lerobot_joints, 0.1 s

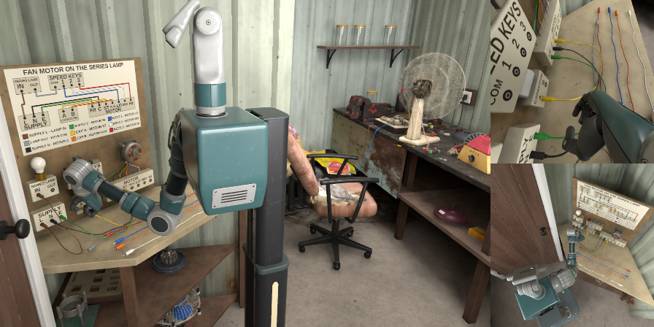R joints 13 13 29 100 -18 -106 137, 438 -499 892, 58 -29 -76, -81 -31 -50, 10, tips 17 29 106, 17 65 108, 6 43 74, -10 40 64, -22 39 59. Torso joints 770. Base. Camera 248 788 1520, -32 -88 -35, -94 34 0
{"j1.pos": 13.4, "j2.pos": 13.1, "j3.pos": 29.3, "j4.pos": 100.5, "j5.pos": -17.9, "j6.pos": -105.8, "j7.pos": 136.9, "grip.pos": 10, "thumb_x.pos": 17.5, "thumb_y.pos": 29.1, "thumb_z.pos": 106.1, "index_x.pos": 17.5, "index_y.pos": 65.2, "index_z.pos": 107.7, "middle_x.pos": 5.8, "middle_y.pos": 42.9, "middle_z.pos": 73.7, "ring_x.pos": -9.7, "ring_y.pos": 40.0, "ring_z.pos": 64.5, "little_x.pos": -21.6, "little_y.pos": 38.8, "little_z.pos": 59.3, "t1.pos": 769.6, "forward.pos": 0.0, "left.pos": 0.0, "turn_left.pos": 0.0}

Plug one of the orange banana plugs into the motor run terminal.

{"j1.pos": 7.3, "j2.pos": 12.1, "j3.pos": 33.2, "j4.pos": 107.5, "j5.pos": -19.1, "j6.pos": -109.1, "j7.pos": 137.8, "grip.pos": 17, "thumb_x.pos": 16.5, "thumb_y.pos": 23.7, "thumb_z.pos": 106.6, "index_x.pos": 16.5, "index_y.pos": 70.2, "index_z.pos": 107.7, "middle_x.pos": 5.8, "middle_y.pos": 43.4, "middle_z.pos": 73.5, "ring_x.pos": -9.7, "ring_y.pos": 40.0, "ring_z.pos": 65.8, "little_x.pos": -21.2, "little_y.pos": 39.3, "little_z.pos": 58.6, "t1.pos": 770.2, "forward.pos": 0.1, "left.pos": -0.2, "turn_left.pos": 0.0}
